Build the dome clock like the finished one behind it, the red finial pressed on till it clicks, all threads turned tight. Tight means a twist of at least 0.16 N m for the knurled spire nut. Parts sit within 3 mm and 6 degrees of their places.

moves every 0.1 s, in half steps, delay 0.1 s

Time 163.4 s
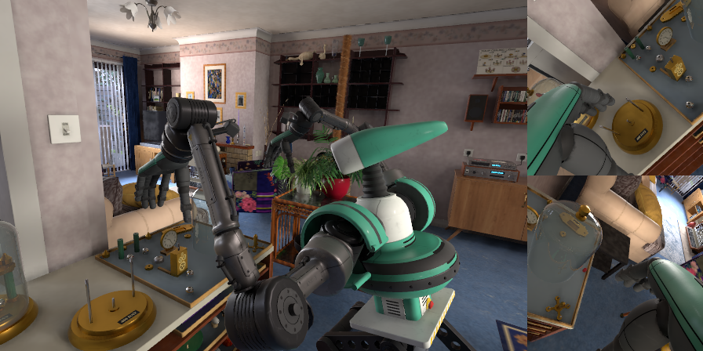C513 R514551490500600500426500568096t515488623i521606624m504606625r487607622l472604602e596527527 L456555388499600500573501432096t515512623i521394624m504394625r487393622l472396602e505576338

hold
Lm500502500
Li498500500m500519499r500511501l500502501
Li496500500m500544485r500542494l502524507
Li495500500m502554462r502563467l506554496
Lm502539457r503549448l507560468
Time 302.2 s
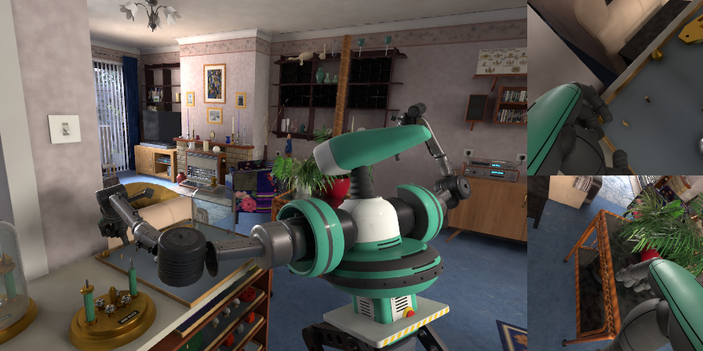C513 R632547558500600501451499587096t515488623i521606624m504606625r487607622l472604602e681571514 L392613465511599509560501420022t517479606i517427608m506457574r490460566l478461560e461580384

L528516567500536500500
L531516564500536500500
L534516561500538500500
L539516560500538500500e489508549
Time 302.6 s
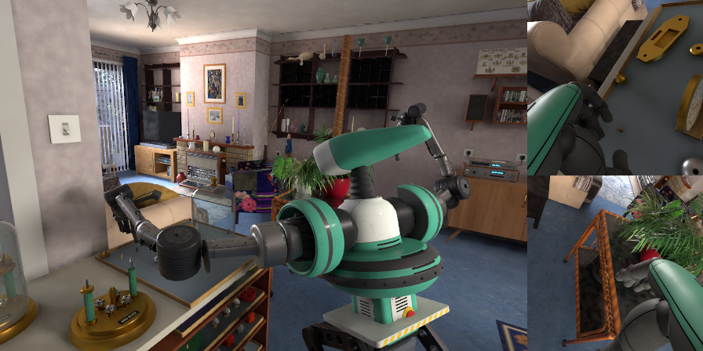C513 R632547558500600501451499587096t515488623i521606624m504606625r487607622l472604602e681571514 L398617479513599505535501406022t517479606i517427608m506457574r490460566l478461560e456584396

L541514561500536500500e491506550
L541512559500536500500e492508553
L544514558500538500500
L545512556500538500500
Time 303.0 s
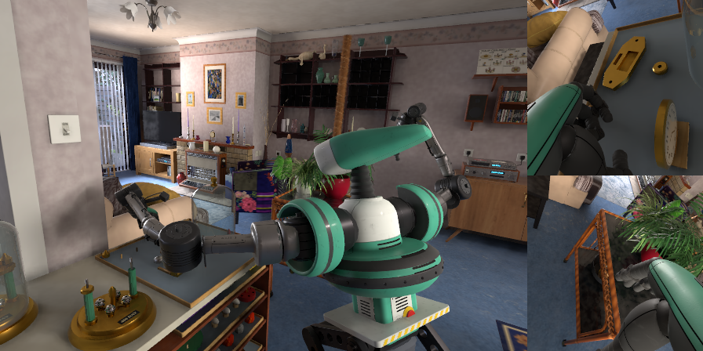C513 R632547558500600501451499587096t515488623i521606624m504606625r487607622l472604602e681571514 L406620492514599501507500400022t517479606i517427608m506457574r490460566l478461560e454586407

L547512555501538498500
L551512552501538498500
L551512552500536500500
L549510551500536500500
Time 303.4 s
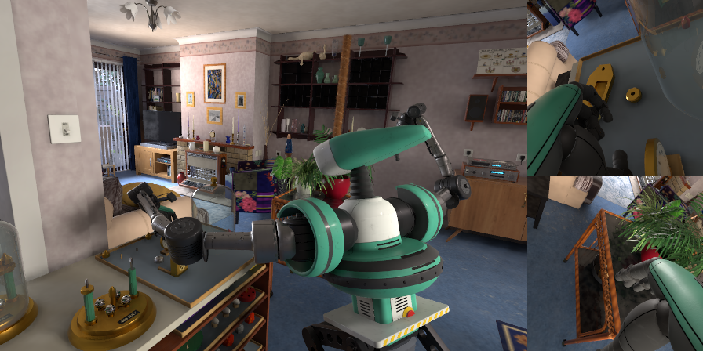C513 R632547558500600501451499587096t515488623i521606624m504606625r487607622l472604602e681571514 L416623504514599497478501402022t517479606i517427608m506457574r490460566l478461560e454588420

L546510548500534500500
L540510541500530500500
L528508532500522500500
L515504521500514500500
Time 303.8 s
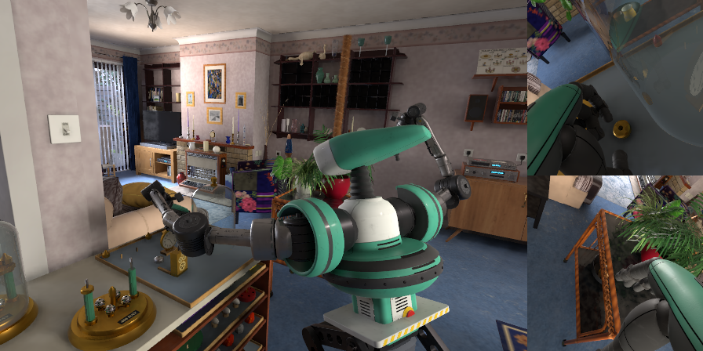C513 R632547558500600501451499587096t515488623i521606624m504606625r487607622l472604602e681571514 L426626515513599494454500411022t517479606i517427608m506457574r490460566l478461560e456589433

hold
hold
hold
hold
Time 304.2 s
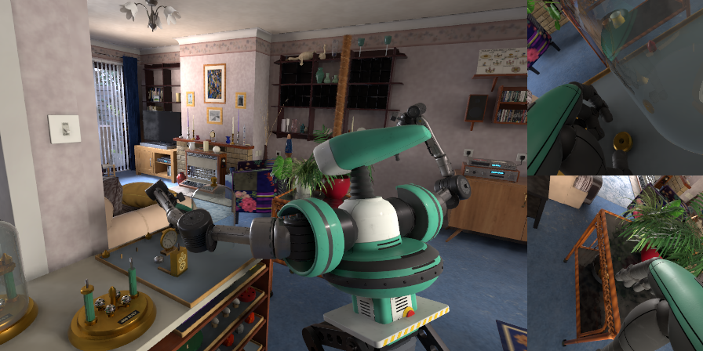C513 R632547558500600501451499587096t515488623i521606624m504606625r487607622l472604602e681571514 L428626517512599493449500414022t517479606i517427608m506457574r490460566l478461560e457589437

L500512500
L500524500
L500528500e500504494
L500526500502500501500t500497500i500503500e500504494
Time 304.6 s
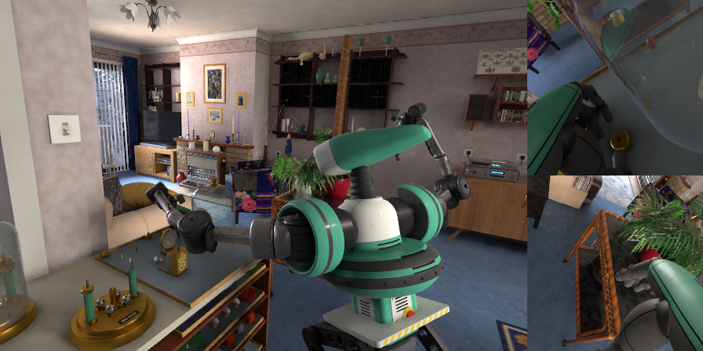C513 R632547558500600501451499587096t515488623i521606624m504606625r487607622l472604602e681571514 L428629517512599493449500414022t517479606i517427608m506457574r490460566l478461560e457590437

L498518499t500495500i500505500
L500512500i500505500
Li501505500
L500502500i501505500
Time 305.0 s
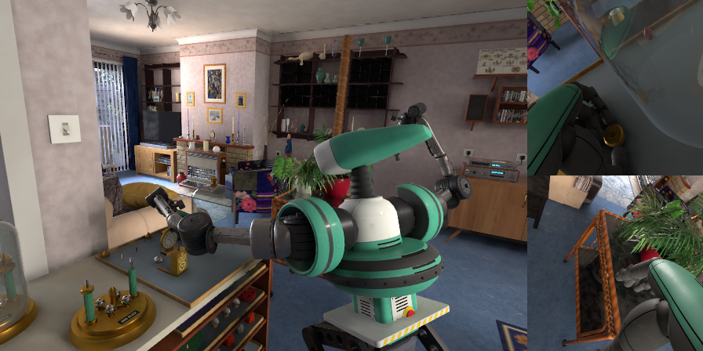C513 R632547558500600501451499587096t515488623i521606624m504606625r487607622l472604602e681570514 L428633517512599494449501414016t517475606i517431608m506457574r490460566l478461560e457591436

Lt501498500i501505500
Lt500497500i500505500
Lt500496500i500505500
Lt500499500i500501500
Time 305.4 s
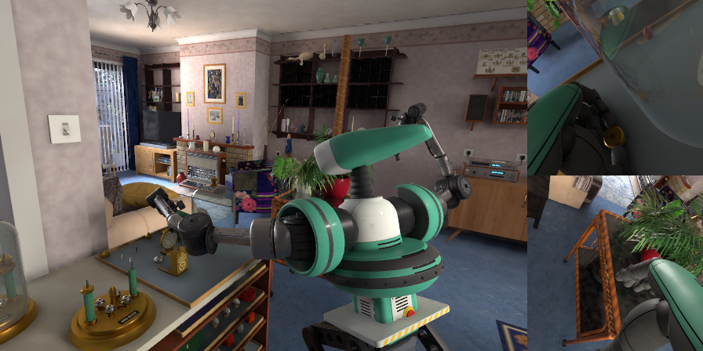C513 R632547558500600501451499587096t515488623i521606624m504606625r487607622l472604602e681570514 L428633517512599494449501414012t517474606i518437608m506457574r490460566l478461560e457591436

L500500500t500498499i500502498r500500499l501500499
L500496500t501495498i501505497m500500497r500500497l501500497
L500488500t500494498i501506497
L500478500m500500497r500500497l501500497
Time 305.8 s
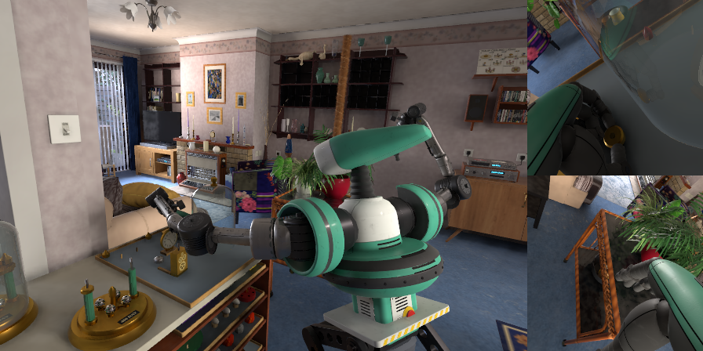C513 R632547558500600501451499587096t515488623i521606624m504606625r487607622l472604602e681570514 L428633517512599494449501414010t518472606i518437607m506457572r490460564l479461558e457591436

L501474498t500495498i501507497m500500497r500500497l501499497
L501484498m500500497
L500494500m500500497r500500497l500500498
Li501507497m500500497l500500498
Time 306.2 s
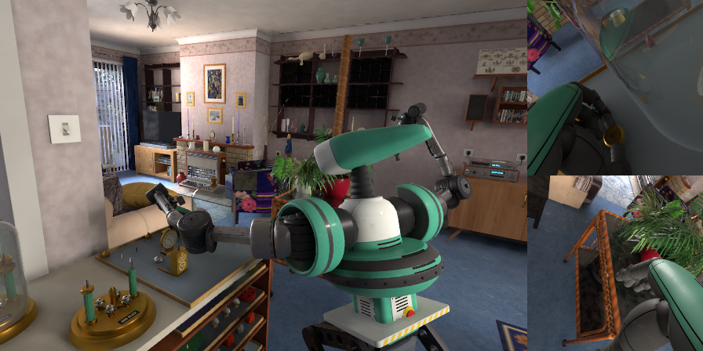C513 R632547558500600501451499587096t515488623i521606624m504606625r487607622l472604602e681570514 L428629517512599494449501414009t517471606i518437608m506457568r490460560l479460555e457590436

Lm500500497r500499497l500500498
L501496498
L497478492500494500500m500499498l500499499
L488458480500488500500
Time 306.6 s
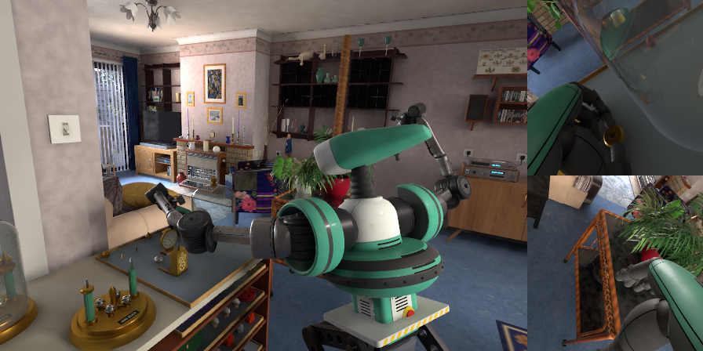C513 R632547558500600501451499587096t515488623i521606624m504606625r487607622l472604602e681570514 L428628517512599494449501414009t518471607i518437608m506457565r490460557l479460552e457589436

L470446461500484500500m500499498r500499499l500499499
L454444441500478500500
L443450426500474500500
L438460418500472500500m500499500r499498499l500499499
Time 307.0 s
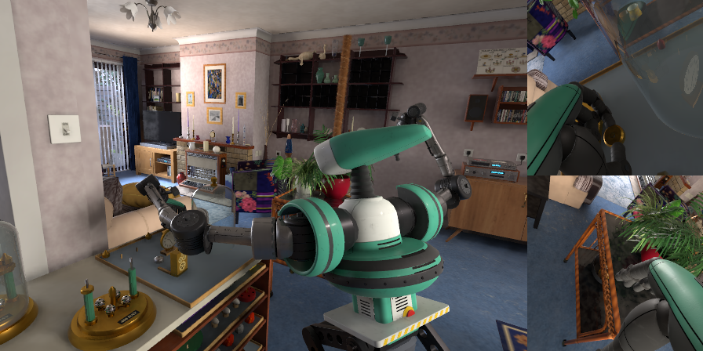C513 R632547558500600501451499587096t515488623i521606624m504606625r487607622l472604602e681570514 L420617507513599495462501407010t518471607i518437608m506456563r490459556l478459551e455586428

L439468414498472499500e495482436
L443474409498470499500
L451476406500468500500
L457476402500468500500
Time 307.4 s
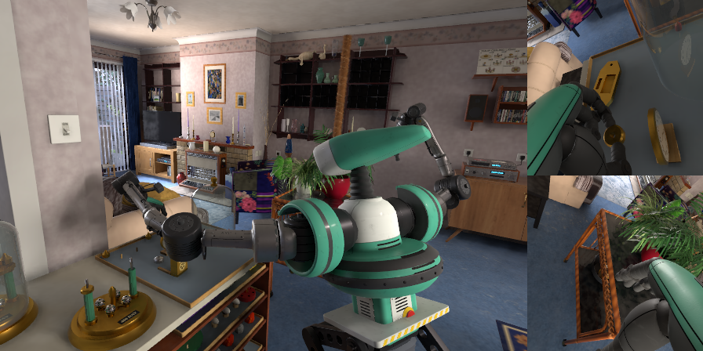C513 R632547558500600501451499587096t515488623i521606624m504606625r487607622l472604602e681571514 L408611488514599498484500401010t518471607i518437608m506455563r490457556l478458551e454583414

L467476397501468498500
L479474395501468498500
L492472394498468499500
L501472393498468499500
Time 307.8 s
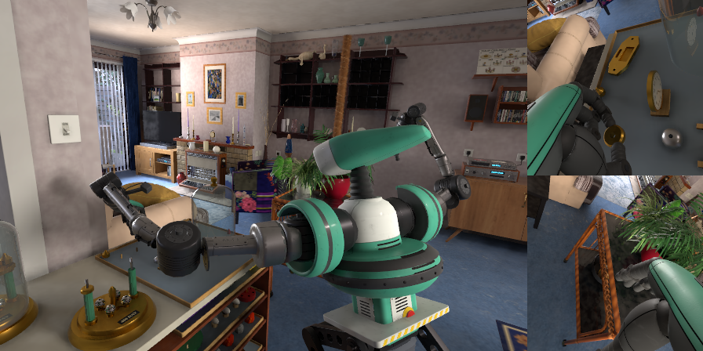C513 R632547558500600501451499587096t515488623i521606624m504606625r487607622l472604602e681571514 L402605466514599502508501400010t518471607i518437608m506455563r490457556l478458551e457581395

L514472394500470500500
L524472395500470500500
L531474398498470499500
L539474401500470500500e574486415
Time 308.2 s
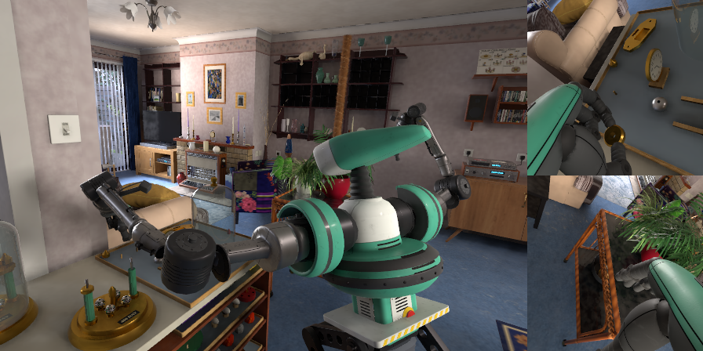C513 R632547558500600501451499587096t515488623i521606624m504606625r487607622l472604602e681571514 L405600443513599505532500405010t518471607i518437608m506455563r490457556l478458551e468576373

L543476405501470498500
L546480409501470498500
L545486419499472497500
L538492431499476497500
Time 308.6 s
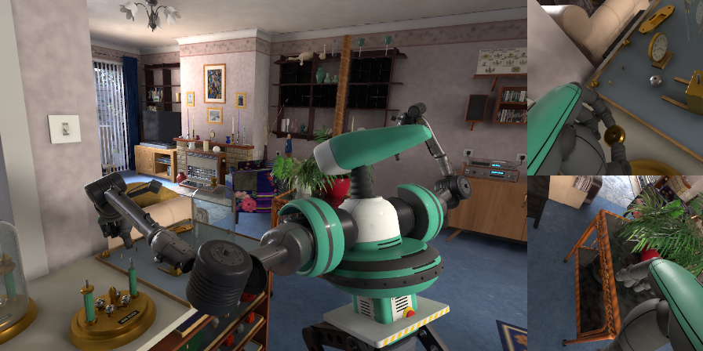C513 R632547558500600501451499587096t515488623i521606624m504606625r487607622l472604602e681570514 L415595423512599508552501415010t518471607i518437608m506455563r490457556l478458551e485573356

L526502450498482499500
L514508469500488500500
L505506487
hold
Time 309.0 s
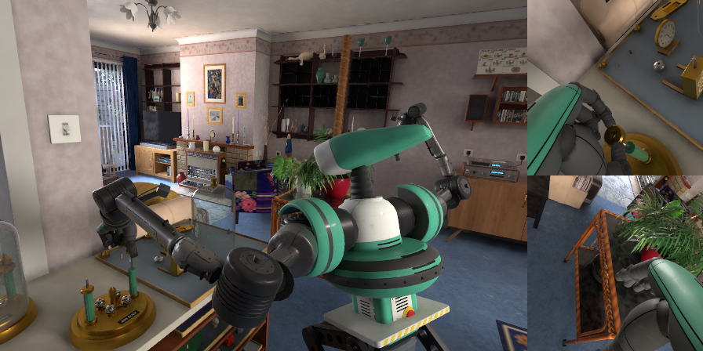C513 R632547558500600501451499587096t515488623i521606624m504606625r487607622l472604602e681570514 L420596414511599510563501422010t518471607i518437608m506455563r490457556l478458551e497573350

L500500500
L500500500
hold
L500506500498498499500
L498514499
